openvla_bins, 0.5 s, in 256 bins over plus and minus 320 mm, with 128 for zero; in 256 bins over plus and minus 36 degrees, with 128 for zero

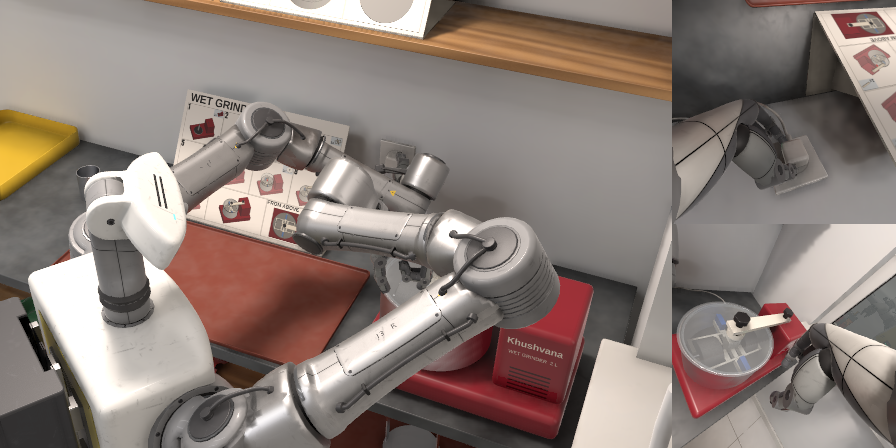R 112 98 1397, -1 81 59, 100 -5 9, 27, tips 14 20 134, 16 80 135, 7 47 80, -11 44 71. L 141 -128 1903, -12 -59 80, -2 -80 -59, 20, tips 14 -25 134, 17 -74 135, 7 -48 68, -11 -47 60. Base. Camera 1197, 1 -81 -59

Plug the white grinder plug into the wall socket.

128 128 128 128 128 128 68 128 128 128 128 128 128 128 128 128 128 128 128 128 127 129 128 128 128 12 128 128 128 128 128 128 128 128 128 128 128 128 128 128 128
